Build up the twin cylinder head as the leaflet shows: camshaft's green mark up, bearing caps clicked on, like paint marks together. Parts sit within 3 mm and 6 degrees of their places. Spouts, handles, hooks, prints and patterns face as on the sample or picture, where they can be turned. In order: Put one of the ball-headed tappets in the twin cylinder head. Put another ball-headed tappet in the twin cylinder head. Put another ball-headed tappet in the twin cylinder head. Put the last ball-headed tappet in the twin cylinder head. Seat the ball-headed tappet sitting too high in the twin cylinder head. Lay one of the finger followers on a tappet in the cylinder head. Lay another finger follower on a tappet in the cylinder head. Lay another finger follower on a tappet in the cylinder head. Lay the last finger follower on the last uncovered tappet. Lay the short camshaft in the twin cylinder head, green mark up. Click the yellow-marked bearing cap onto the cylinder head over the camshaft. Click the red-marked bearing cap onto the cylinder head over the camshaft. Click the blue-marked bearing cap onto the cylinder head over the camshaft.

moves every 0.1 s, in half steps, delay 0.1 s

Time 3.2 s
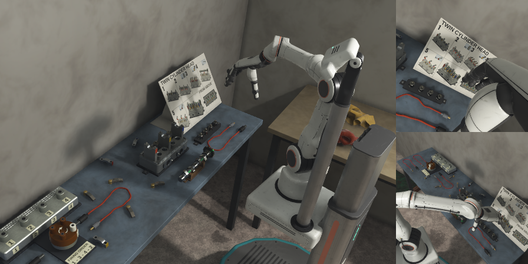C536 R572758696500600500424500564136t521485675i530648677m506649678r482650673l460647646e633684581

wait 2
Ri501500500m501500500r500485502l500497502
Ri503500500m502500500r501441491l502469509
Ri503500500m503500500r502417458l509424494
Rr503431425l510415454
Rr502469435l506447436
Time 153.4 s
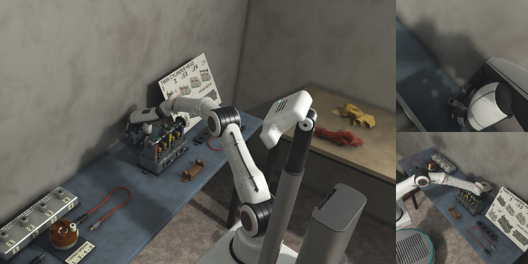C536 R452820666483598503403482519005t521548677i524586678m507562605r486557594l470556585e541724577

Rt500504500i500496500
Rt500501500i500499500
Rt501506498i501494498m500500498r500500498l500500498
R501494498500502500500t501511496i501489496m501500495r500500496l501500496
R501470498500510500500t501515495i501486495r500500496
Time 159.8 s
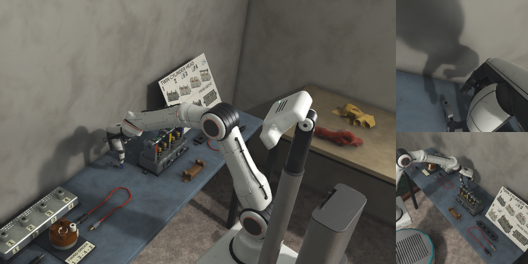C536 R435808624499600505446495584044t521521677i521612678m508562605r486557594l469556584e533699541

R509498503497470501500
R510500501497470501500
R510500501497470501500
R509500503498470499500
R508504503496470499500
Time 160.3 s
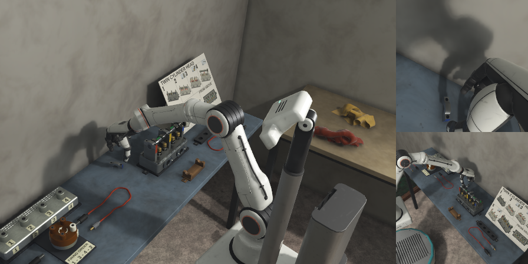C536 R438807625498600503424496564044t521521677i521612678m508562605r486557594l470555584e537698544

R508506503496468499500
R508506501496466499500
R506508500496460499500
R506508500496454501500
R504508501497466501500
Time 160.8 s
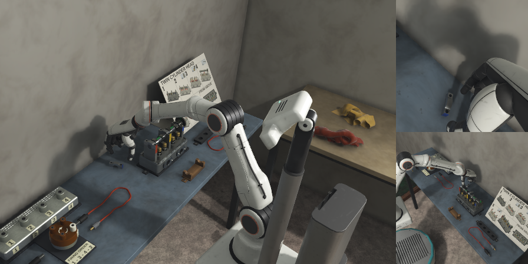C536 R439809625500600502407500536044t521521677i521612678m508562605r486557594l470555584e537701550

hold
hold
hold
R491512495498500499500
R477528492
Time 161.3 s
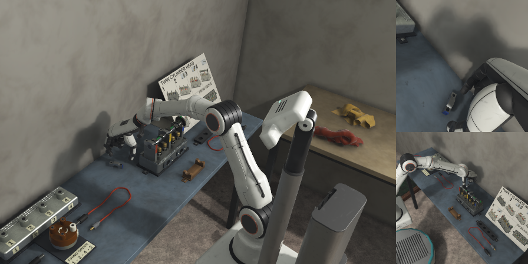C536 R440810625500600501402500522044t521521677i521612678m508562605r486557594l470555584e537704553

R477540492
R485542495t500504500i500497500
R495534496t500506500i500495500
R499522497i500495500
R503510499t500505500i500494500
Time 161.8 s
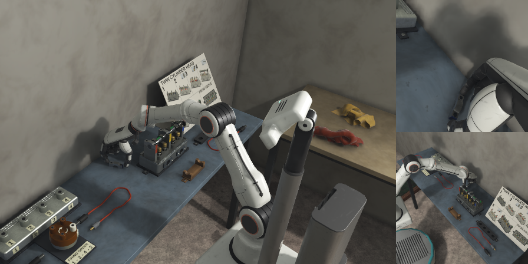C536 R435820624501600500402501522040t521524677i521609678m508562605r486557594l470555584e532708556

Rt500504500i500494500
Rt500504500i500499500
R503500499t501512498i501487498m500500499r500500498l500500499
Rt502526494i503473494m501500496r500500496l501500496
Rt503537490i504462489m501500495r500500496
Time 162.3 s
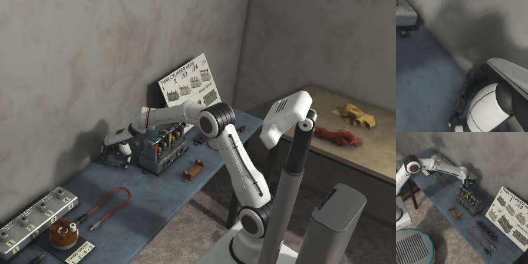C536 R435821624500600500402500522033t521529677i521606678m508561604r486557593l470555584e532709556

R503494499i505463489m500500495r500500496l501501496
R503472499t503537490i505461489m500500495r500500496l501501496
R502442501500504500500m500500496r500501496
R507412505500508500500m500500496r500501496l500501497
R514398507500508500500t503538489m500500496r500501496l500501497
